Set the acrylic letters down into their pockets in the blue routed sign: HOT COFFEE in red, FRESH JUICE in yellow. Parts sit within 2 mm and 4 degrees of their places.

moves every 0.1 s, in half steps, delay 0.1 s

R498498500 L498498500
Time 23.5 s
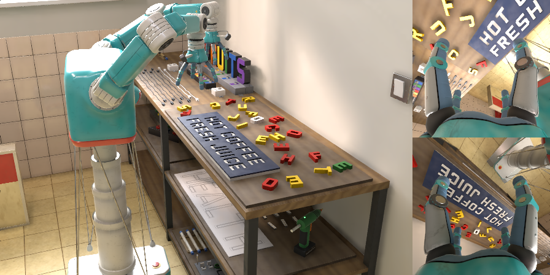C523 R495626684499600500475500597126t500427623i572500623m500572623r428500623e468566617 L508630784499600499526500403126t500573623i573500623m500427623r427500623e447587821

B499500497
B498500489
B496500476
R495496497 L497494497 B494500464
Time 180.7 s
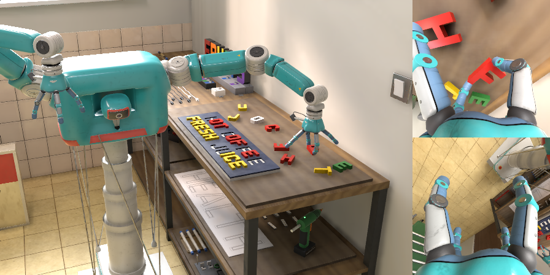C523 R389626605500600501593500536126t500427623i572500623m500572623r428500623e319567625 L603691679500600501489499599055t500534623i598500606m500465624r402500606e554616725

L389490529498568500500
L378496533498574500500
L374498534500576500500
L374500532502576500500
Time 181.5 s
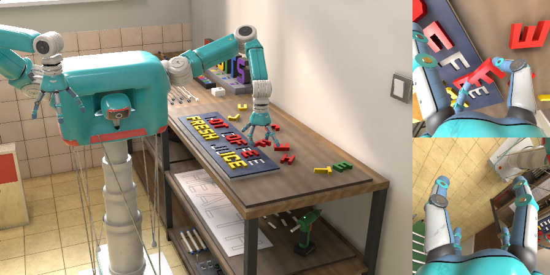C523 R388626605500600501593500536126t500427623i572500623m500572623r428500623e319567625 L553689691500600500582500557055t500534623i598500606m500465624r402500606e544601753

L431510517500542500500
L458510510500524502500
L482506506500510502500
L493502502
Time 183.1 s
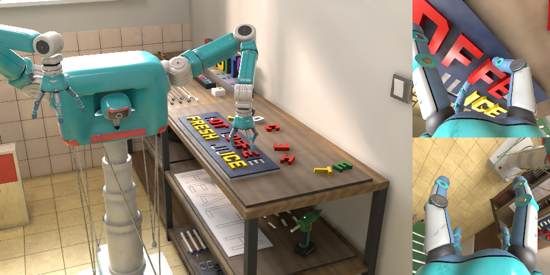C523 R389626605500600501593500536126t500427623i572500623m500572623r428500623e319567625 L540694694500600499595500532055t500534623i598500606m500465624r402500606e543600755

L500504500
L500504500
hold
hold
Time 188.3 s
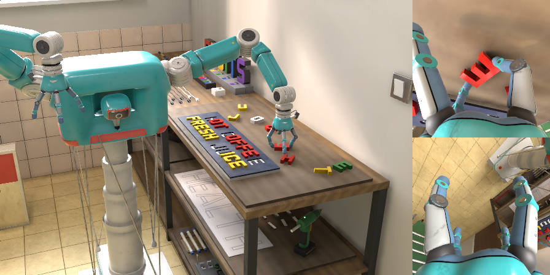C523 R389626605500600501593500536126t500427623i572500623m500572623r428500623e319567625 L579699701500600500600500498055t500534623i598500606m500465623r402500606e546604751

L498482501
L498470501500502500500
L496460499500508500500
L490458489500526500500
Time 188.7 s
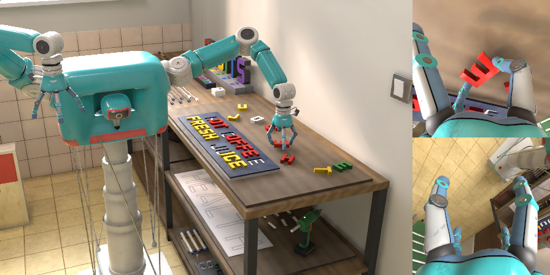C523 R389626605500600501593500536126t500427623i572500623m500572623r428500623e319567625 L579694701500600500600500496055t500534623i598500606m500465623r402500606e545603752

L483464479500548500500
L473478468500572500500
L465490460500592500500
L462496455498600500500
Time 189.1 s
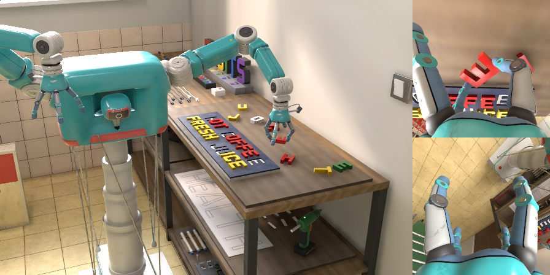C523 R389626605500600501593500536126t500427623i572500623m500572623r428500623e319567625 L575688695500600500589500455055t500534623i598500606m500465623r402500606e544602753

L462498455499602498500
L461498457500602498500
L461496457500604500500
L462496455500604500500
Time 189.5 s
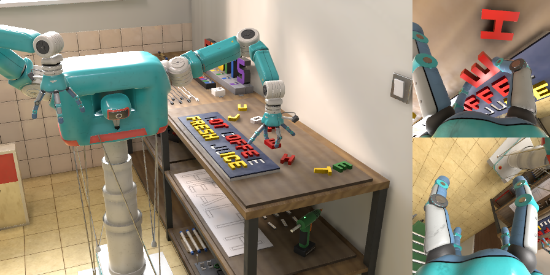C523 R389626605500600501593500536126t500427623i572500623m500572623r428500623e319567625 L566688685500600500532500405055t500534623i598500606m500465623r402500606e547603749

L462498455498602500500
L462498455500602500500
L461496457500604498500e511508466
L461496457500600500500e509504463
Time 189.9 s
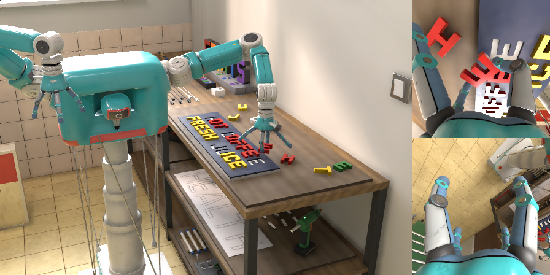C523 R389626605500600501593500536126t500427623i572500623m500572623r428500623e319567625 L558689675500600500457500410055t500534623i598500606m500465623r402500606e550606743

L465500460500592500500e508504461
L473508468500576500500e508510469
L479512478500558500500e506512475
L486510488500534500500
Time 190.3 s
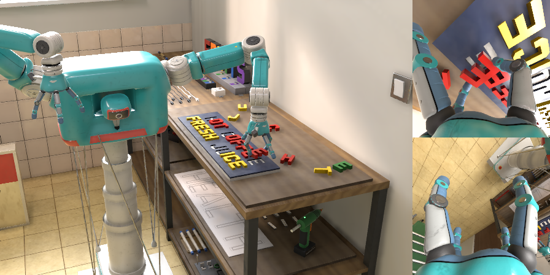C523 R389626605500600501593500536126t500427623i572500623m500572623r428500623e319567625 L551690667500600501412500453055t500534623i598500606m500465623r402500606e552608735

L493506494498516500500
hold
L500498500500502500500
hold
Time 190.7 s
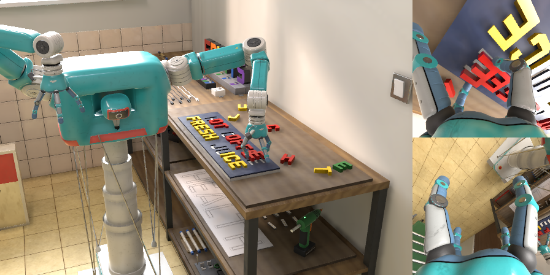C523 R389626605500600501593500536126t500427623i572500623m500572623r428500623e319567625 L550691666500600500407500464055t500534623i598500606m500465623r402500606e552609732

hold
hold
L500502502
L500506502501500502500
L500508500
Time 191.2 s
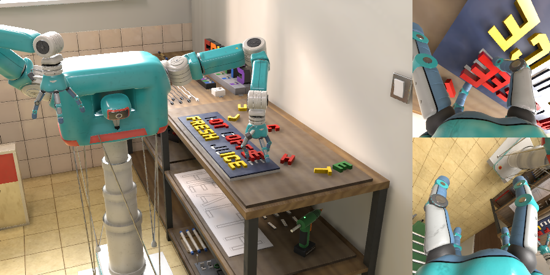C523 R389626605500600501593500536126t500427623i572500623m500572623r428500623e319567625 L550692666500600500406500465055t500534623i598500606m500465623r402500606e552609732

L500508500
L500508502
L500506502
L500506500
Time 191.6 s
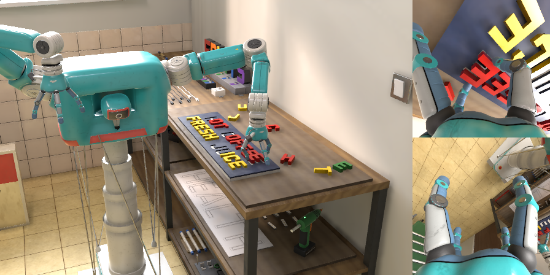C523 R389626605500600501593500536126t500427623i572500623m500572623r428500623e319567625 L550694666499600501406499465055t500534623i598500606m500465623r402500606e553610731

L500506500
L500504502
L500502502
hold
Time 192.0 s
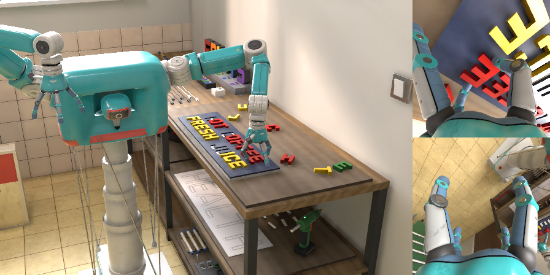C523 R389626605500600501593500536126t500427623i572500623m500572623r428500623e319567625 L550696666499600501406499465055t500534623i598500606m500465623r402500606e553611730

hold
Lt500499500m500501500
Lt500499500
Lt500501500m500499500
Lt500501500m500498500
L500494502t500503500m500497500
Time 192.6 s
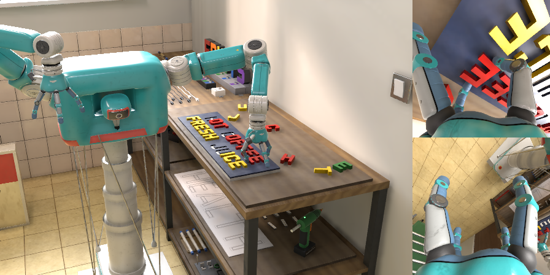C523 R388626605500600501593500536126t500427623i572500623m500572623r428500623e319567625 L550696666499600501406499465058t500535624i598500606m500464623r402500606e553611730

L500488502t500504500m500496500
L501478502500498500500t500505499i499500501m500496500r501500501
L507472504500494500500r502500502
L530474510500474500500i498500502
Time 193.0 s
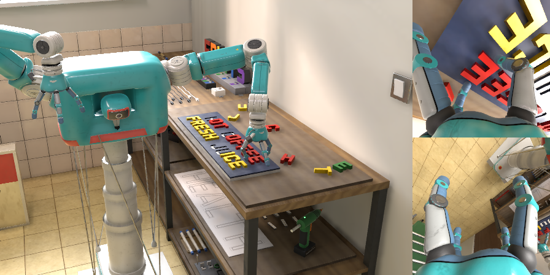C523 R389626605500600501593500536126t500427623i572500623m500572623r428500623e319567625 L550694666499600501407499464065t500539624i598500606m500461623r402500606e552610731

L559478519500452500500
L584488528498432500500
L597498533499420498500t500499500
L589508531500428498500
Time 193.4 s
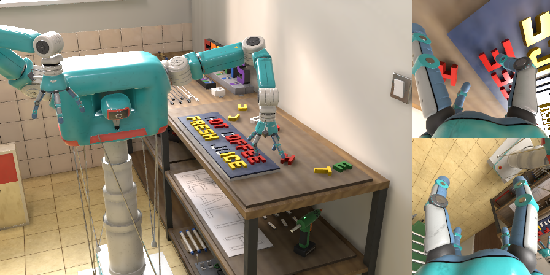C523 R389626605500600501593500536126t500427623i572500623m500572623r428500623e319567625 L562690669499600500423499436069t500541623i597500608m500459623r403500608e552608736

L568516524500444500500
L542516513500464500500
L521510507500484498500
L505502503500494498500
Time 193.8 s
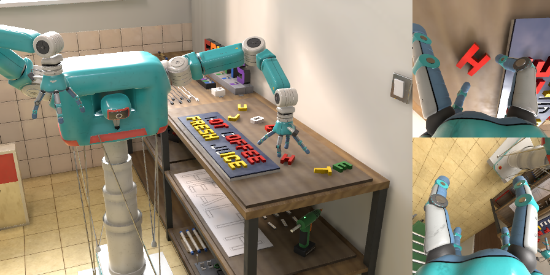C523 R389626605500600501593500536126t500427623i572500623m500572623r428500623e319567625 L577693675499600500458500409068t500541623i596500608m500459623r403500608e552610736

hold
L500498500
hold
hold
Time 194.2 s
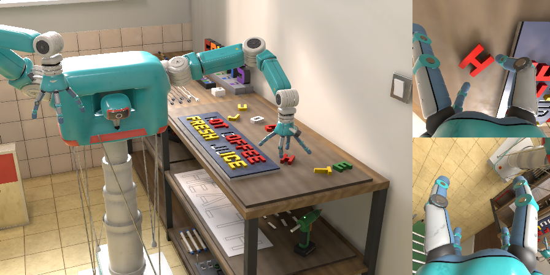C523 R388626605500600501593500536126t500427623i572500623m500572623r428500623e319567625 L578694675500600500460500408068t500541623i596500608m500459623r403500608e552610736

hold
L500502502498502500500
L500508500
L500516500500502500500
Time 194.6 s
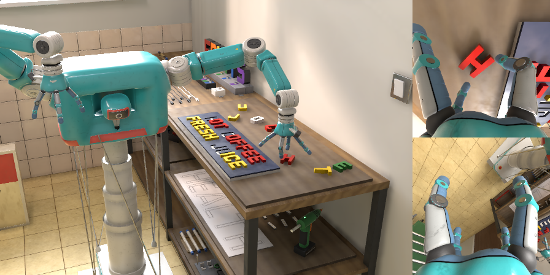C523 R388626605500600501593500536126t500427623i572500623m500572623r428500623e319567625 L578694675500600500460500409068t500541623i596500608m500459623r403500608e552610736

L500522500500502500500
L500518502
L500512502
hold
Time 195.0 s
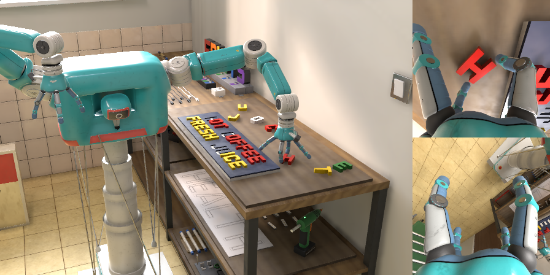C523 R389626605500600501593500536126t500427623i572500623m500572623r428500623e319567625 L578699675500600500459500409068t500541623i596500608m500459623r403500608e552612734

hold
hold
Lt500493500i502500498m500508500r498500498
hold
Lt500494500
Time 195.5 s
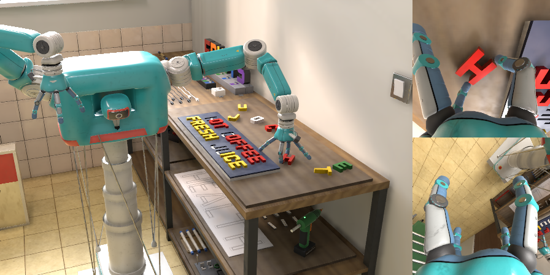C523 R389626605500600501593500536126t500427623i572500623m500572623r428500623e319567625 L578699675500600500459500409062t500537623i597500608m500462623r403500607e553612734

Lt500497500
Lt500495500m500505500
Lt500493500m500508500
Lt500492499m500510499
Lt500491498m500512497
Lt500491497m500514496
Lt500491496
hold
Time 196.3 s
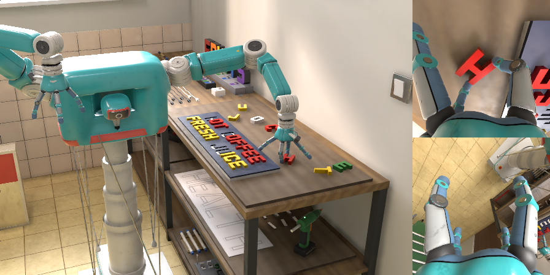C523 R389626605500600501593500536126t500427623i572500623m500572623r428500623e319567625 L578699675500600500459500409055t500534624i598500606m500465624r402500606e553612734

hold
L500490500
L500480500
L498462501
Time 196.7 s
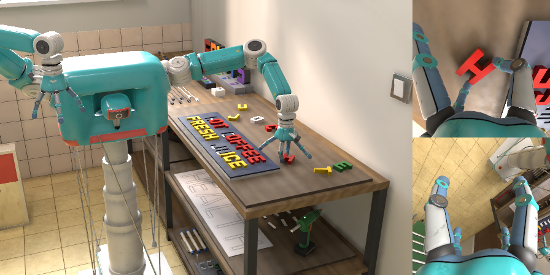C523 R389626605500600501593500536126t500427623i572500623m500572623r428500623e319567625 L578698675500600500459500409055t500534623i598500606m500465624r402500606e553612734

L498452501
L500458502
L500472502
L500484500
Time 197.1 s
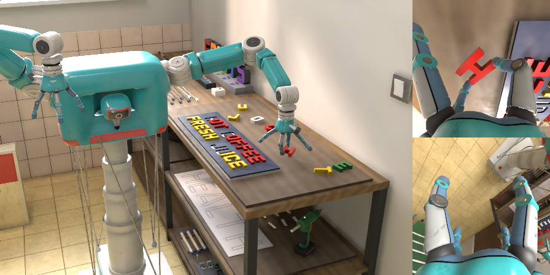C523 R388626605500600501593500536126t500427623i572500623m500572623r428500623e319567625 L578690675500600500459500409055t500534623i598500606m500465624r402500606e552609737

hold
hold
hold
B498500500
B490500500
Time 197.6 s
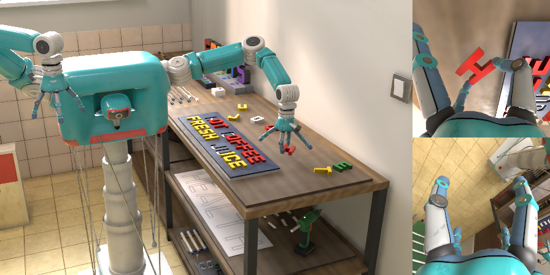C523 R389626605500600501593500536126t500427623i572500623m500572623r428500623e319567625 L578689675500600500459500409055t500534623i598500606m500465624r402500606e551609737

B480500500
B470500500
B460500500
B452500500
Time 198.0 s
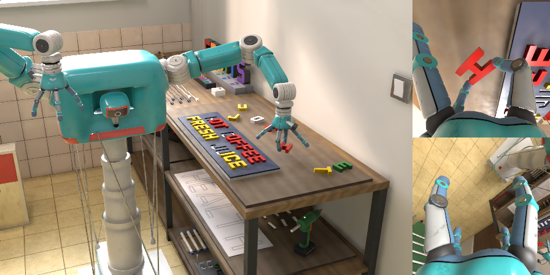C523 R386626613500600501593500536126t500427623i572500623m500572623r428500623e316567633 L575689682500600500459500409055t500534623i598500606m500465624r402500606e548609745

B445500500
B439500500
B435500499
B434500499
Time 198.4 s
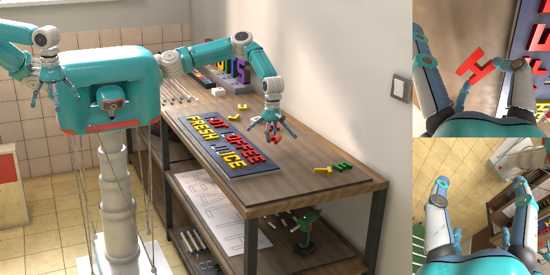C523 R377626635500600501593500536126t500427623i572500623m500572623r428500623e308567655 L567689704500600500459500409055t500534623i598500606m500465624r402500606e540609767

B433500499
B435500499
B440500499
B445500499
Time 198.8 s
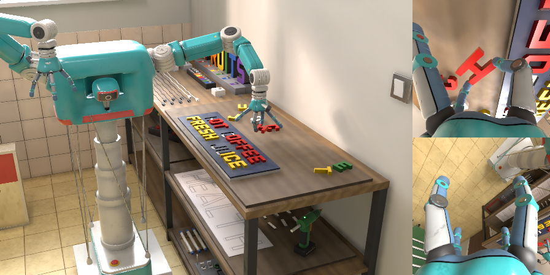C523 R367626662500600501593500536126t500427623i572500623m500572623r428500623e297567682 L556689732500600500459500409055t500534623i598500606m500465624r402500606e530609794

B452500499
B461500499
B470500499
B480500499
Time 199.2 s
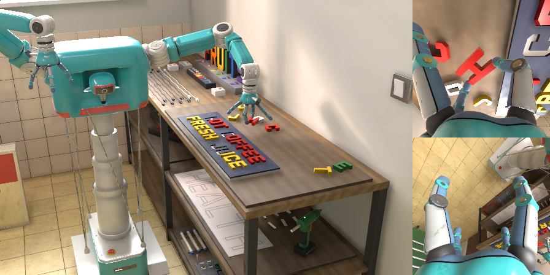C523 R359626682500600501593500536126t500427623i572500623m500572623r428500623e290567702 L549689752500600500459500409055t500534623i598500606m500465624r402500606e522609813

hold
hold
hold
hold
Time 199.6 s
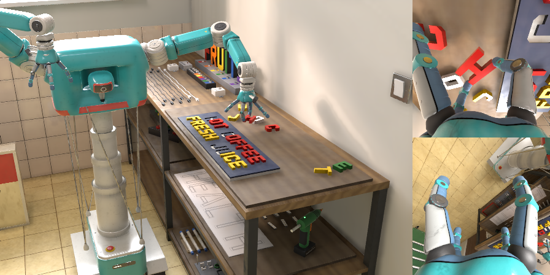C523 R357626686500600501593500536126t500427623i572500623m500572623r428500623e288567706 L547689756500600500459500409055t500534623i598500606m500465624r402500606e520609818

hold
hold
hold
L493498504500504500500
